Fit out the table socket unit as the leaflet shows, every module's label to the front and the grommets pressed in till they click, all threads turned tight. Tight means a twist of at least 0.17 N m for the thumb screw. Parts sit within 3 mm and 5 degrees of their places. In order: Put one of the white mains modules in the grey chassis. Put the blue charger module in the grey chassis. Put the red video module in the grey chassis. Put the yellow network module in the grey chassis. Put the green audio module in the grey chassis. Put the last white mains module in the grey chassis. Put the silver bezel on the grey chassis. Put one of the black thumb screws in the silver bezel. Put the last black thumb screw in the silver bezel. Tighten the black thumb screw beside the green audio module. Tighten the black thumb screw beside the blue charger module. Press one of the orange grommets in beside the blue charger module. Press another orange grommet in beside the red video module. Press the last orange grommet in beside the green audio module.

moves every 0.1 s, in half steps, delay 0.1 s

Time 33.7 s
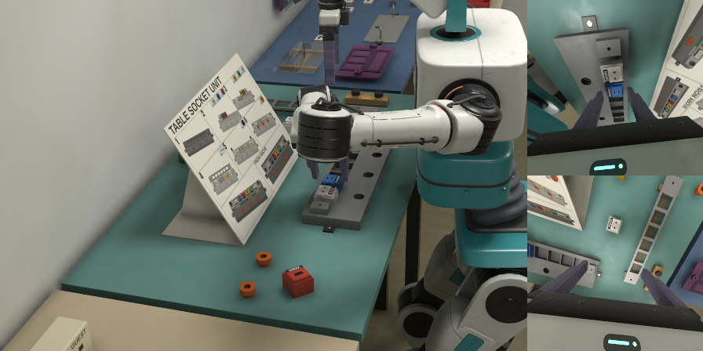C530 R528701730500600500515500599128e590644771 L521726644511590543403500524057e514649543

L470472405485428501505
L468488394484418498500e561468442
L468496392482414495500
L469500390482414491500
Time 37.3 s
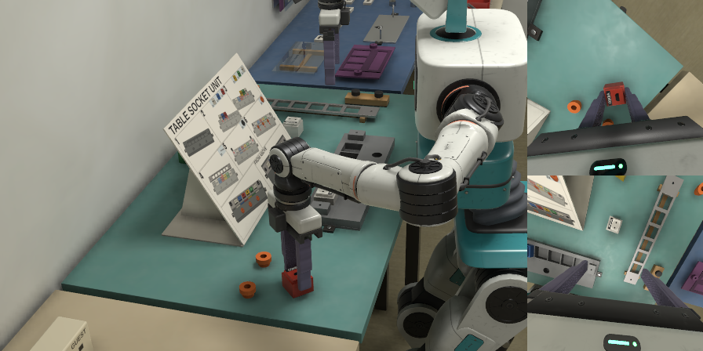C530 R528701730500600500515500599128e590644771 L500737562500600500545500411044e550658507

hold
hold
hold
hold
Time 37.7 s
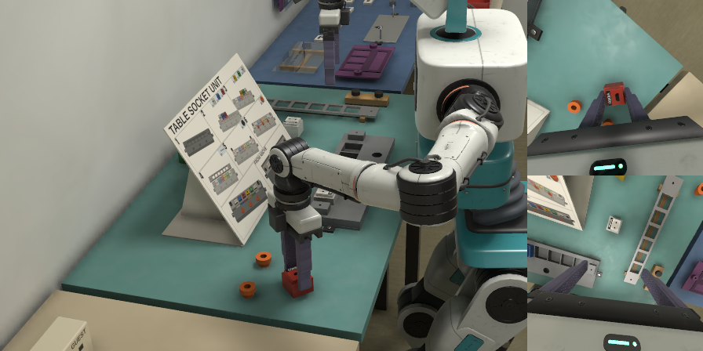C530 R528701730500600500515500599128e590644771 L500737562500600500545500411044e550658507

L500484500
L501462503500502500500
L503436514500510500500
L508418531500522500500
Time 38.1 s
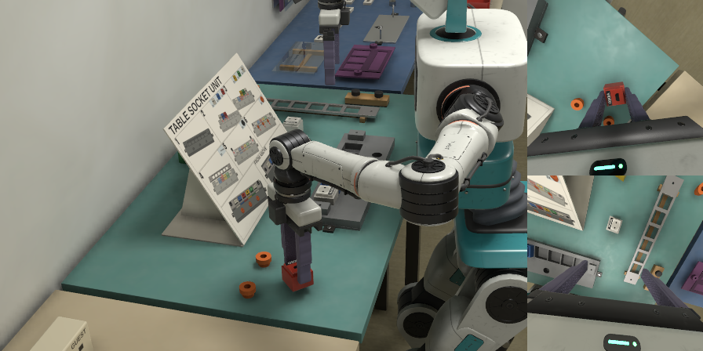C530 R528701730500600500515500599128e590644771 L500731562500600500543500410044e551658507

L516424566500546500500
L524442599500568500500
L531468616500580500500
L532490623501586498500e423450567
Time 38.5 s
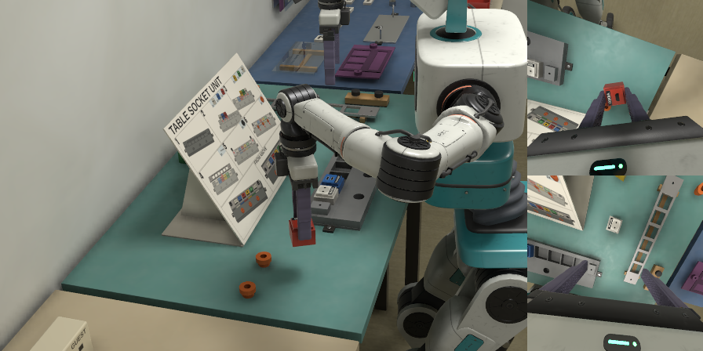C530 R528701730500600500515500599128e590644771 L504717578499600499505499400044e544650512

L533500626503588499500e422454582
L533500628503586499500e422462592
L533500626503586499500e427470603
L533502628503588499500
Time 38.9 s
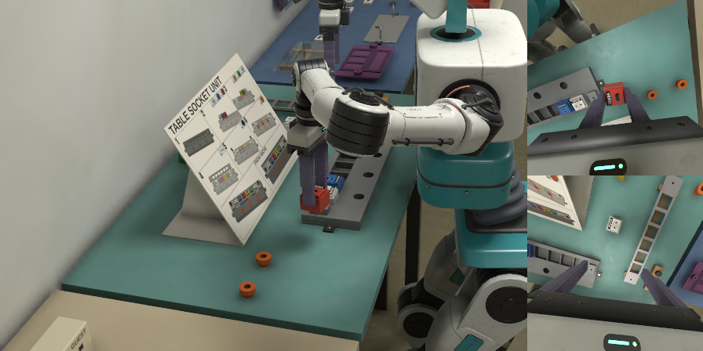C530 R528701730500600500515500599128e590644771 L512716605500600499443499418044e526640530

L531502627503588499500
L531502627503588499500
L531504627503588499500
L532506625503586499500e471508626
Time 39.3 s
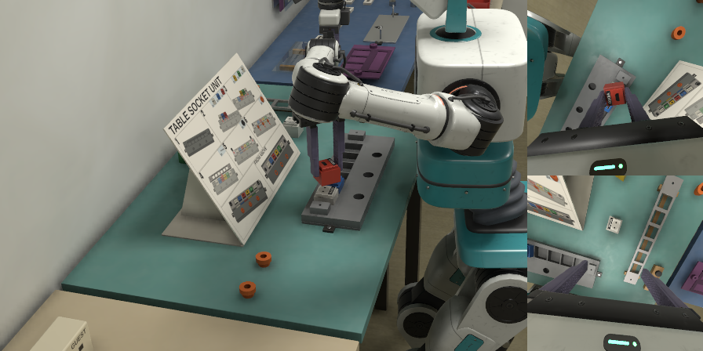C530 R528701730500600500515500599128e590644771 L519716633500600499404500471044e513637556

L529516616503578499500
L523528598504566500500
L514540565504544501500
L506544534502522501500
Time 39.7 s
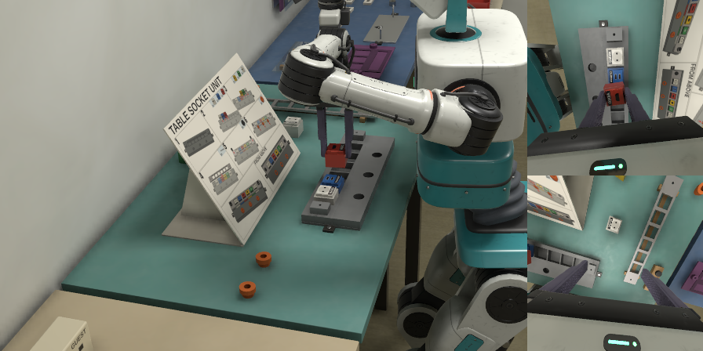C530 R528701730500600500515500599128e590644771 L526721655501600499403501525044e508640582

L501538513
L499526504502502501500
L498518499
L498512499
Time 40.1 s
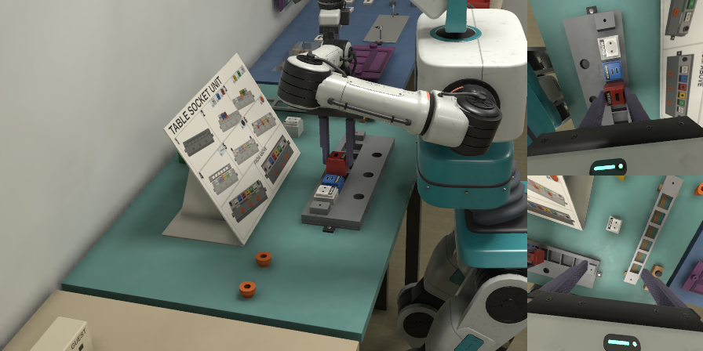C530 R528701730500600500515500599128e590644771 L526728658500600500405500531044e507645587

L498506499
L500504500
hold
L500500500
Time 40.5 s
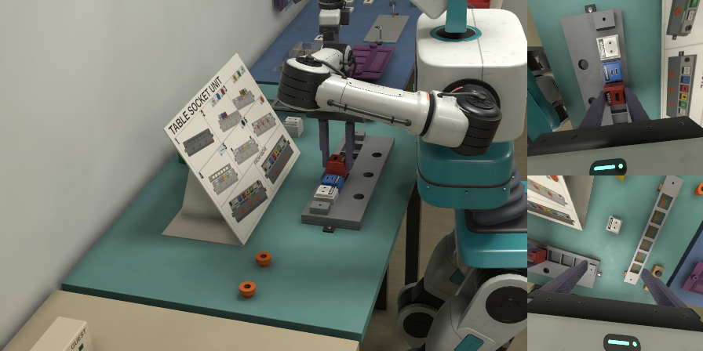C530 R528701730500600500515500599128e590644771 L526729658500600500405500531044e507646587

hold
hold
L498502499
L496506499
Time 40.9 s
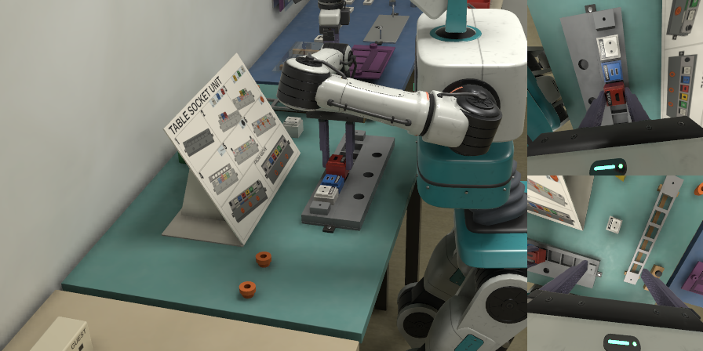C530 R528701730500600500515500599128e590644771 L526729658500600500405500531044e507646587

L498508499
L498510499
L500510500
L500510500
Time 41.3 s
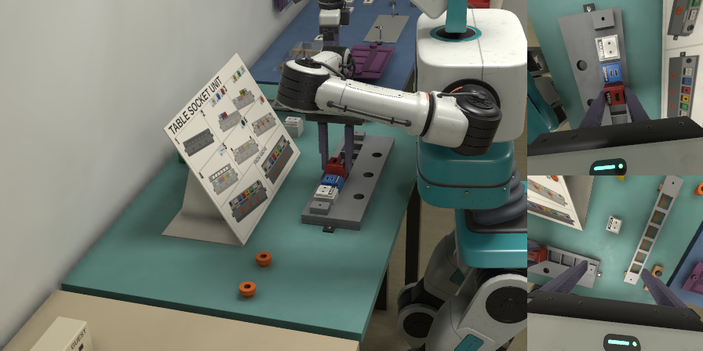C530 R528701730500600500515500599128e590644771 L525731658500600500405500531044e507647587

L500510500
L500510500
L500508500
L500508500
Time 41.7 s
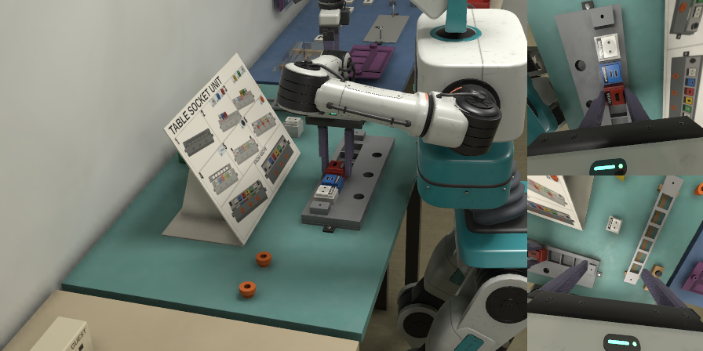C530 R528701730500600500515500599128e590644771 L526733658500600500405500531044e507648587

L500510500
L500510500
L500508500500500500513
hold
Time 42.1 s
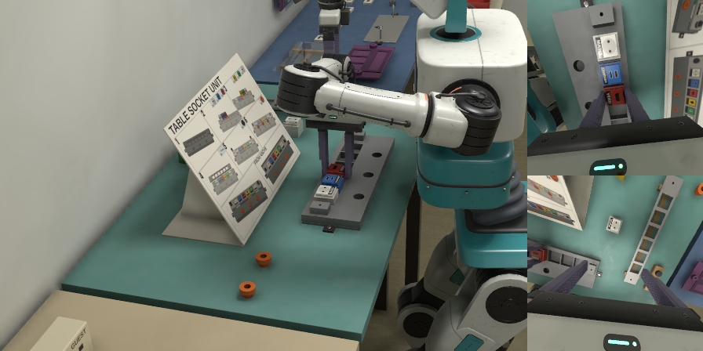C530 R528701730500600500515500599128e590644771 L525735658500600500405500531044e506649588

hold
hold
hold
hold
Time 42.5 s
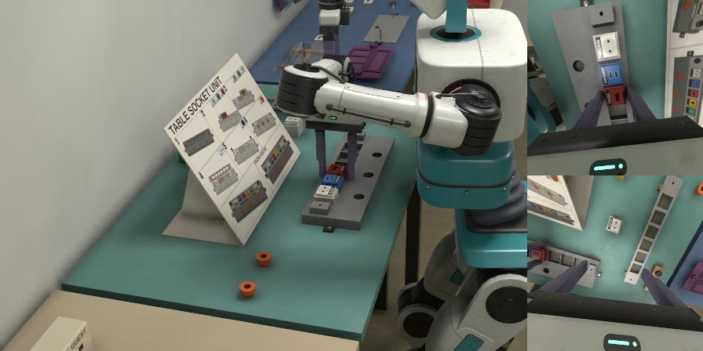C530 R528701730500600500515500599128e590644771 L525736658500600500405500531057e506649588

R494486500500506500500 L500484500
R480474501500514500491 L501468498
R449472504500536500500 L496448483
R419480506500562500481 L491434462
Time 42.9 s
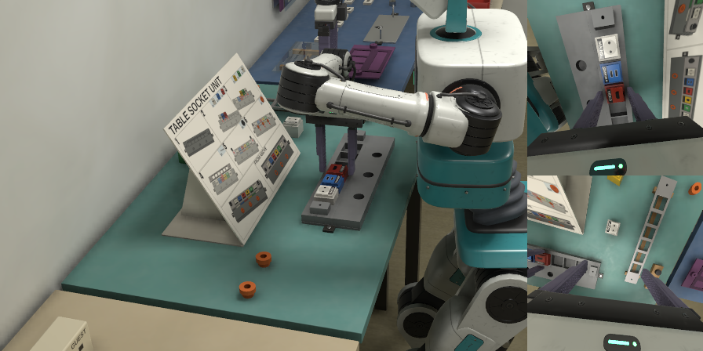C530 R525697730500600500523500597128e589642770 L526731657500600500405500531057e507648587

R395494505500580500500 L484442430e508466422
R384508507500588500472 L478462400e511478391
R381518508501590503500e412486456 L474478383e517494376
R382526507501592503490e411498453 L473486381e526504375
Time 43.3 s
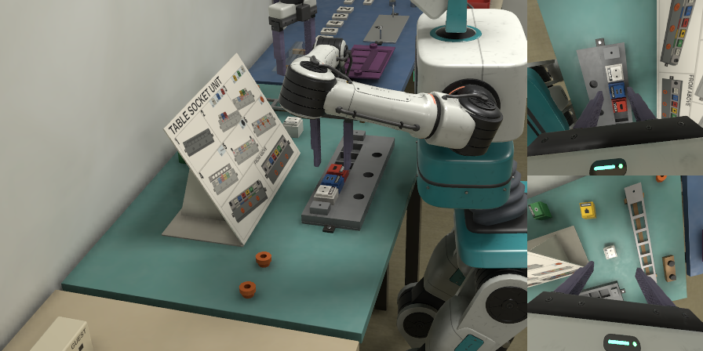C530 R502697732501600500575499567099e573633762 L521720640500600501405499531057e508641570

R384536507501592503500e409506446 L472492382e536510377
R386544508501592503490e409524446 L473492381
R390556508501592503500 L473492381
R399566507501590503494 L473492381
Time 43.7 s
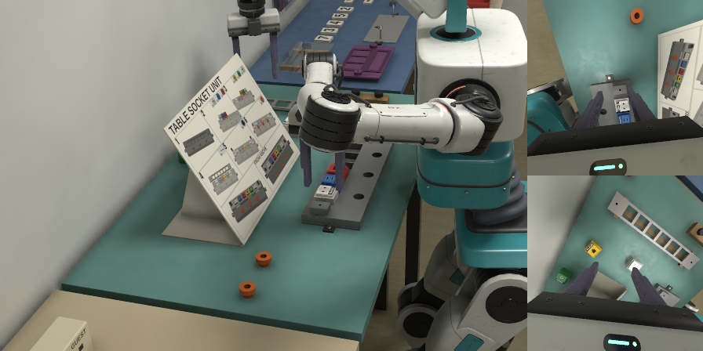C530 R477705733501600500600499503079e553635750 L515718614500600501405499531057e516643542

R416572507501578503500 L473494381
R434574505501560503500 L473494381
R460564504501536503500 L473492385
R480550503501516503500 L474492389
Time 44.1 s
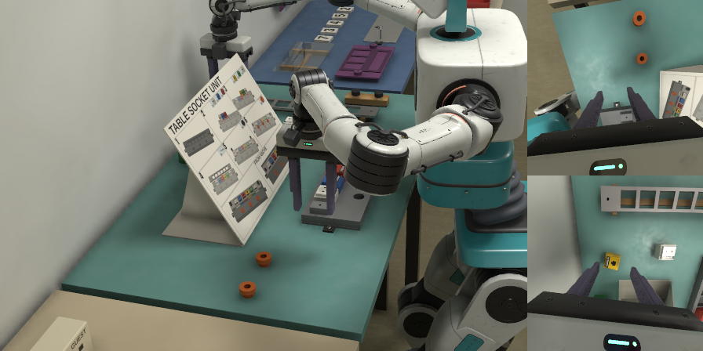C530 R461720734501600500588499453073e536646737 L509716588500600501405500531057e533651519

R492532503501506503500 L478494406
R497518501 L482494425
R502508501 L486496448
R502504501 L491498467
